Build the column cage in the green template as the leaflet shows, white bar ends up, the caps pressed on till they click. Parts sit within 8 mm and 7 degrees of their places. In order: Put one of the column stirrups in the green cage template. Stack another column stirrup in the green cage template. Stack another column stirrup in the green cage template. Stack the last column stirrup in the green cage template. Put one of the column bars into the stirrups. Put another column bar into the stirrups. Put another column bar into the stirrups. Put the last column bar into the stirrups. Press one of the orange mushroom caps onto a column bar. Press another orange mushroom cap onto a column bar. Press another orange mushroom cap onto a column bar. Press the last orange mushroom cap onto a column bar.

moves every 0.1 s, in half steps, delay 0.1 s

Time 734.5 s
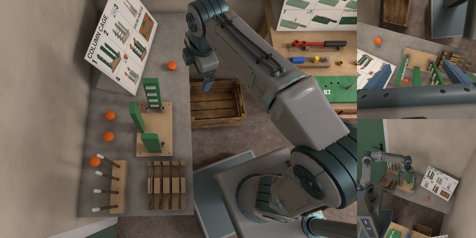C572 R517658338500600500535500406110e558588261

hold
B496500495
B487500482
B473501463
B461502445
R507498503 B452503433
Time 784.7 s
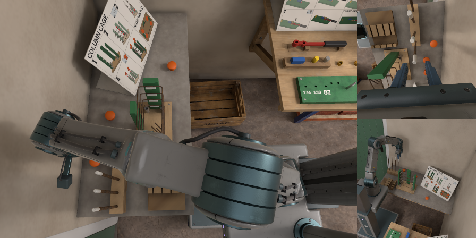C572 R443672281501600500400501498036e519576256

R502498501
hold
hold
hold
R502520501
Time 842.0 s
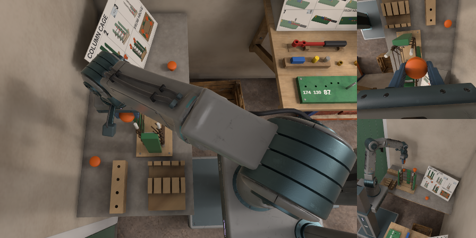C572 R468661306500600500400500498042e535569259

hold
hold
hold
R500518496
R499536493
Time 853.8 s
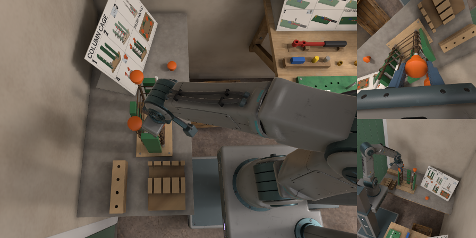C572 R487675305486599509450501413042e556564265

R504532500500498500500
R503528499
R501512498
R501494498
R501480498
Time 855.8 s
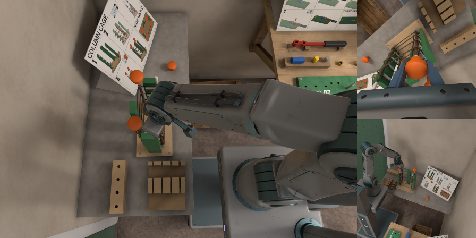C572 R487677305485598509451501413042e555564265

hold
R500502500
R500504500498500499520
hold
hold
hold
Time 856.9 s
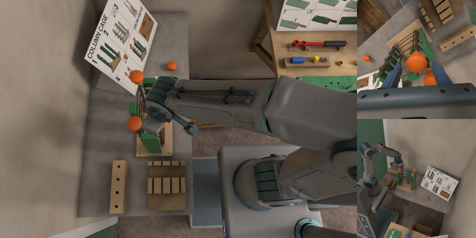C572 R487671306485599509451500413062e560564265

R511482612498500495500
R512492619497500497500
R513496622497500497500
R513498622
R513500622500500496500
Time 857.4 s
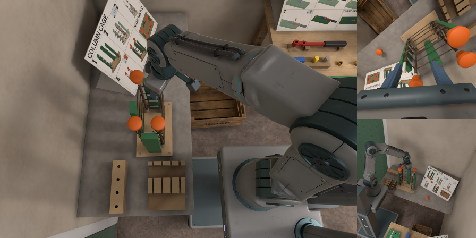C572 R489666330488599507451500413062e547566269

R512512619498500495500
R512530615
R511552606497500497500
R511570593499502497500
R509588577500502496500e438560573
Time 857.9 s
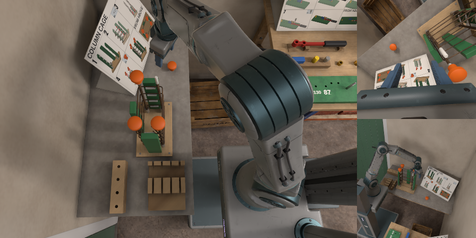C572 R493671362492600505451500413062e528576285

R506602564500500496500
R505608557499500497500
R506608555499500497500
R506606555499500497500
R504608554499500497500
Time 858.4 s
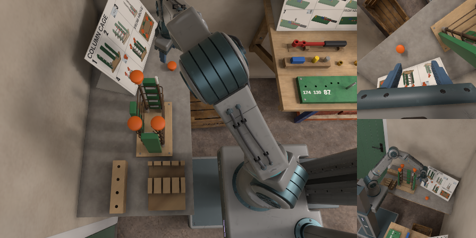C572 R494693378495600503451500413062e515592304

R504608554499500497500
R506608555499500497500
R506606555499502497500
R506606555499502497500e486598560
R506594549
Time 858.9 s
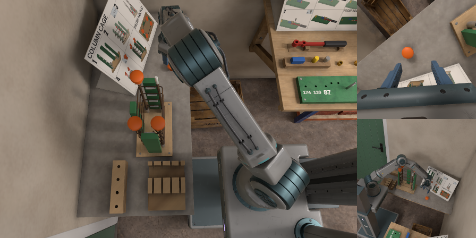C572 R496722393499600501451500413062e510613321

R504576539501500498500
R502546525501500498500
R500520511
hold
hold
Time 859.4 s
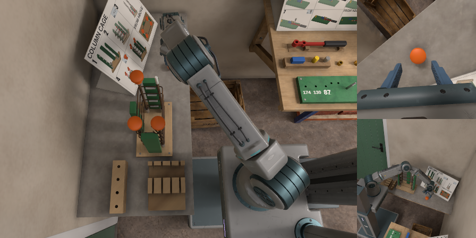C572 R497739402501600500451500413062e509629330

hold
R501518498
R501538494
R501558494
R500562496
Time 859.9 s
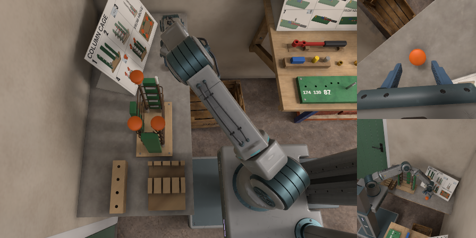C572 R497742401501600500451500413062e509631331

R501554498
R500542500
R500524500
hold
hold
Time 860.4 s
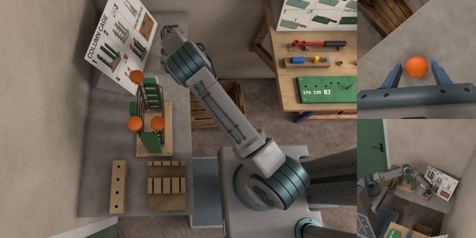C572 R497754400501600500451500413062e509639333

hold
R500500500500500500460
R500500500500500500460
R501500498500500500460
R501500498500500500490
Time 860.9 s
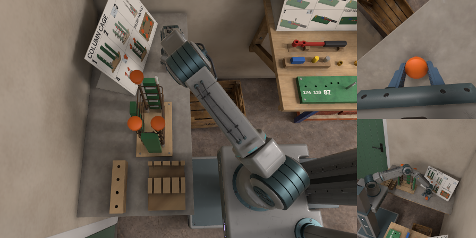C572 R497754400501600500451500413042e509639333

R500486500500500500490
R500462500500500500490
R498432495
R498408486
R494394475e495418458
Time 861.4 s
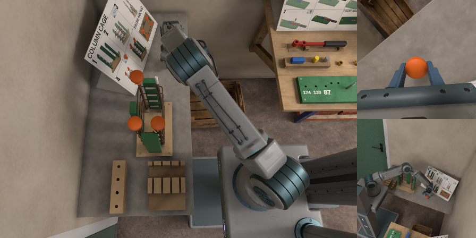C572 R497748400500600500451501413042e509634332

R493392466e494416451
R492392459e496418446
R493394457
R491394456
R490396454
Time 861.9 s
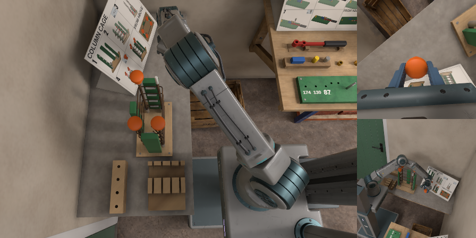C572 R495721392500600501451501413042e509612320

R488398449
R488400444
R487402441
R487406437
R486408434e520442428
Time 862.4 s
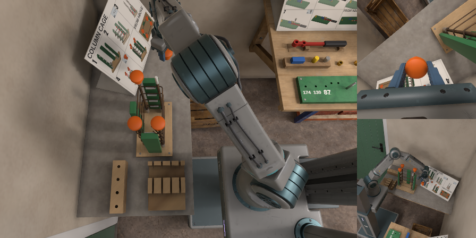C572 R492693377500600501450501413042e513594304

R486410430
R485414427
R484418425
R483420420499498497500
R482424417
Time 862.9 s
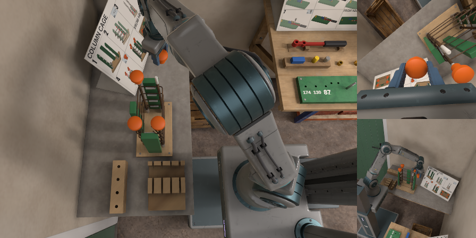C572 R488671359500600501450500413042e520580286

R485436427
R489452442
R492470464
R495486482
hold
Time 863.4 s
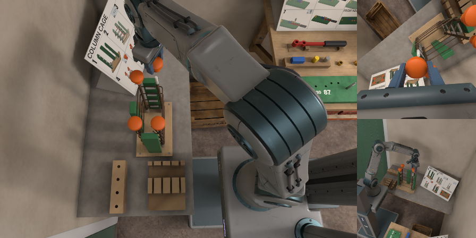C572 R485658345501600500451501413042e530572274

hold
hold
R498522499
R497546497
R496558498
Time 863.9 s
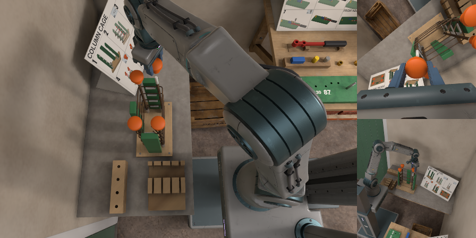C572 R485661344501600500451501413042e530572274

R498552499
R503542499
R505534498
R507532499
R510534498
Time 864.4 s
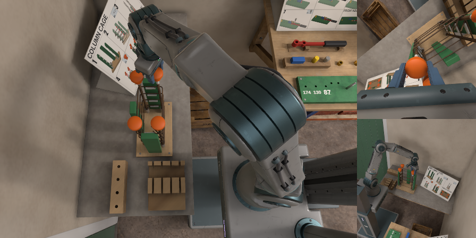C572 R485672344501600500451501413042e526574276

R507538499
R504536500
R502532501500500500500
R500530500
R498514499
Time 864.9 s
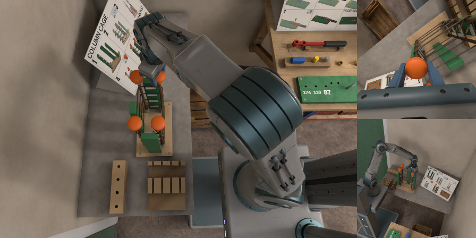C572 R487677344500600501451501413043e525575277

R501496498e500500491
R501480498
R501468498
R501472498
hold
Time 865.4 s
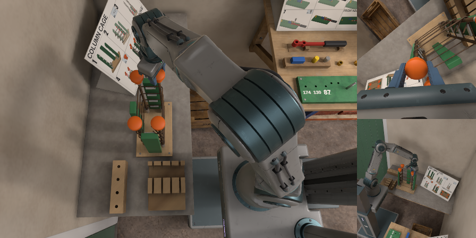C572 R487673344501600501451501413042e526575276

hold
R500498500
hold
hold
hold
R500510500
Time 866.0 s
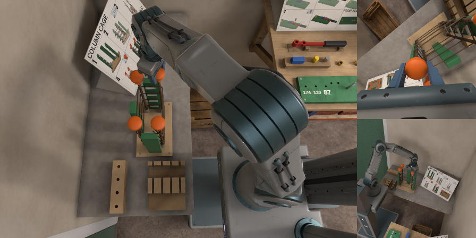C572 R487672344501600500451501413042e526574275

R500518500
R500524500
R500520500
R500512500
R500504500
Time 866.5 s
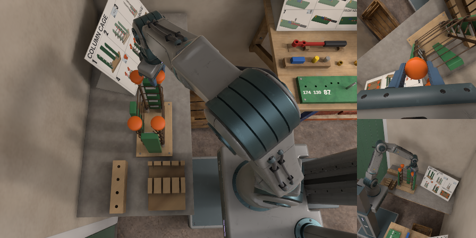C572 R487677344501600500451501413042e524575276

hold
hold
R501504498500500500520
hold
R500502500
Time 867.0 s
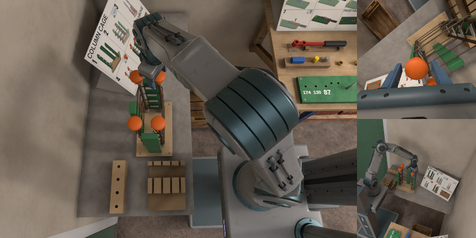C572 R487677344501600500451501413062e524575276

hold
R500490500
R500474500
R501448498
R501426498
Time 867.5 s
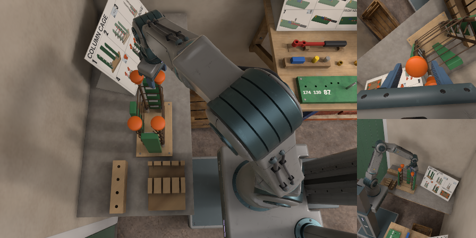C572 R487674344501600500451501413062e525575276

R501414492
R500416480
R501428474
R500446476
R499466487
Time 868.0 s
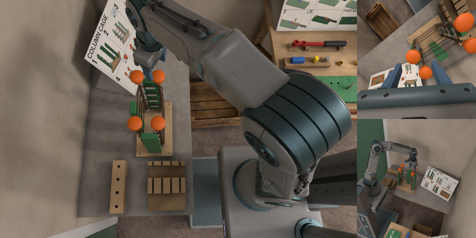C572 R487655340500600500451501413062e535570272

hold
hold
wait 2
R501500498
hold
hold
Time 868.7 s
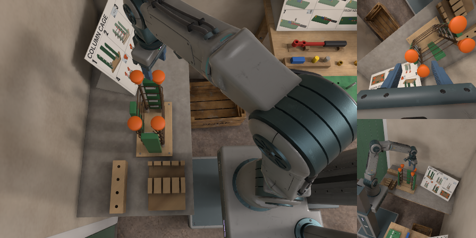C572 R487652339501600500451500413062e537569271

hold
hold
hold
hold
hold
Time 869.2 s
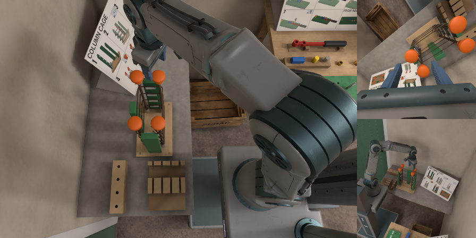C572 R487652339501600500451500413062e538569271

hold
hold
hold
hold
hold
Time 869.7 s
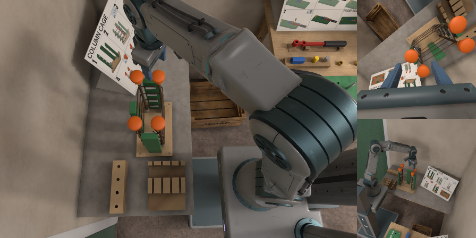C572 R487652339501600500451500413062e538569271

done
